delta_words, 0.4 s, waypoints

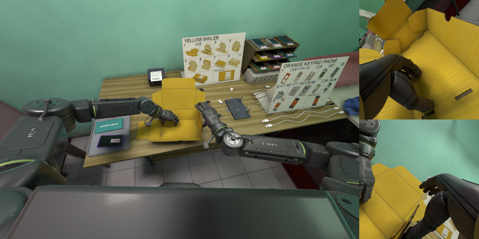R 97 468 326, -26 74 62, -29 -67 68, 81, tips 10 -16 100, 18 89 104, 3 89 105, -10 90 103, -23 85 87. L -58 594 346, 1 100 0, -100 1 -10, 55, tips 13 -5 104, 18 -73 105, 3 -73 105, -10 -74 102, -23 -75 92. Base. Head 1 57. Camera 609, 0 84 54, 100 0 0

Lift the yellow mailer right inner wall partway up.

R right 41 down 13 away 7 tipaway 0t505511504i500500500m500500500r500500500l499502499 L down 6 near 1 tipleft 1 close 1t501498500i500500500m500500500r500500500 B500500500 E499500
